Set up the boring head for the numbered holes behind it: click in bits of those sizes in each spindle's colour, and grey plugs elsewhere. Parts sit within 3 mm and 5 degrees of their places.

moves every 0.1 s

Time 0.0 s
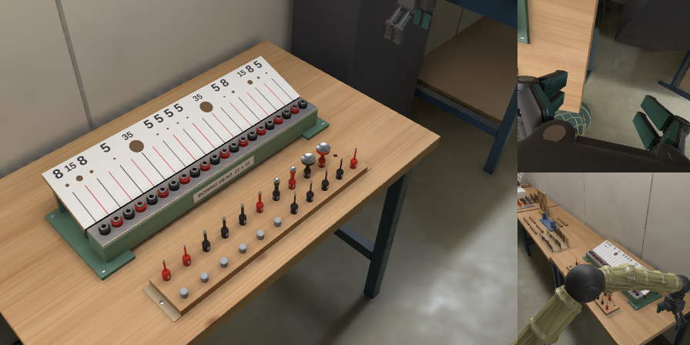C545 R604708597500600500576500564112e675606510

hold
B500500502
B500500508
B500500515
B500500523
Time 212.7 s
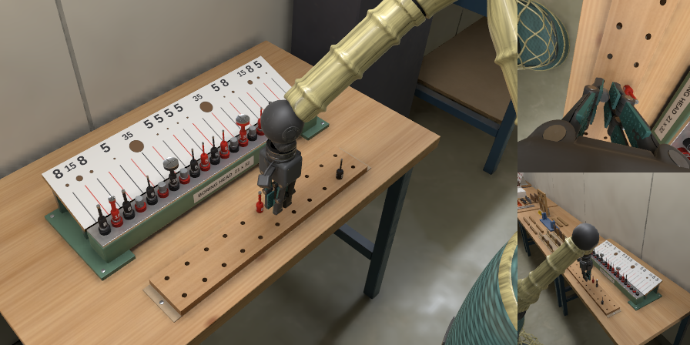C545 R511733465500600500430500572013e603605492

R502454528
R502460538
R502466544e530505513
R502471548
R502475551
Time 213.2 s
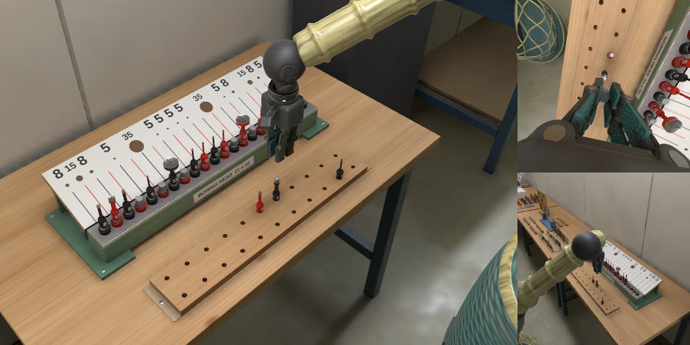C545 R513714487500600499430500572013e620605497

R501479553
R501483553e514511512
R502487554e512513513
R503490556e508513512
R502493557e504513511
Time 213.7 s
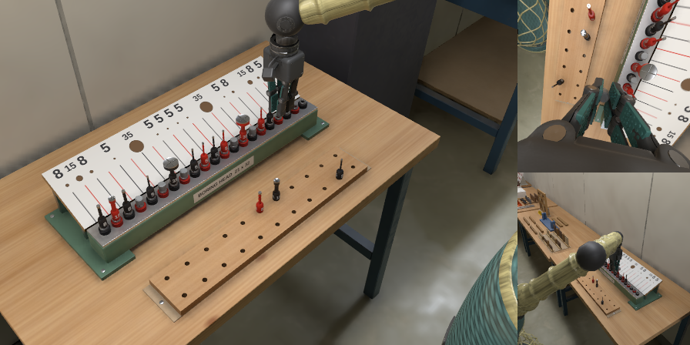C545 R514706517500600499430501572013e628612504

R501497555e501514511
R501506553
R501514548
R499525534
R498534517
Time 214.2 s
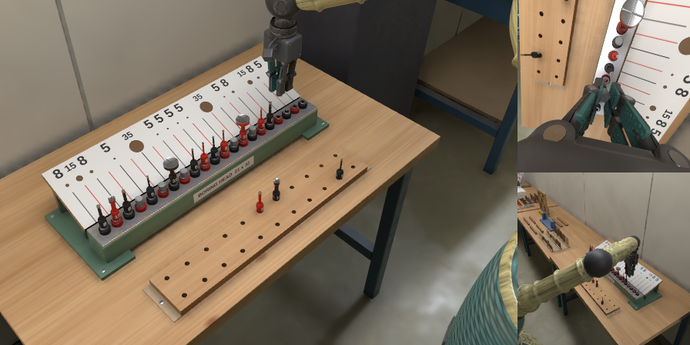C545 R514713541500600499430501572013e626620510

R498539505e492515508
R498536499e493514508
R498527498
R499516498
R499506498
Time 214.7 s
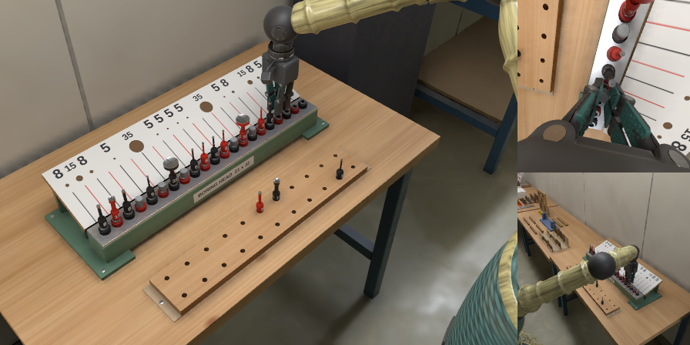C545 R513727541500600500430500572013e622626513

R500501498
hold
hold
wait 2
R500501499
R500503499
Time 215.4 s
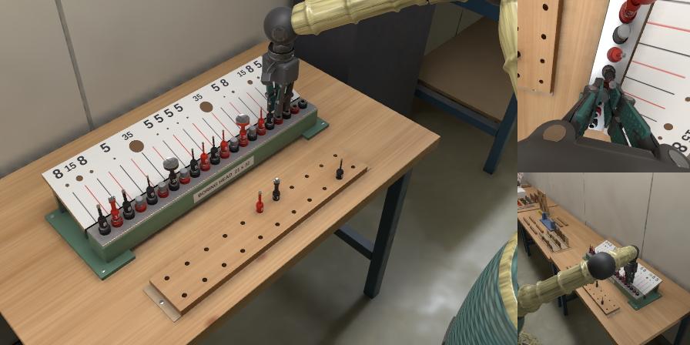C545 R513728541500600500430500572013e622626513

R500505500
R500505500
R500505499
R500505499
R500505499
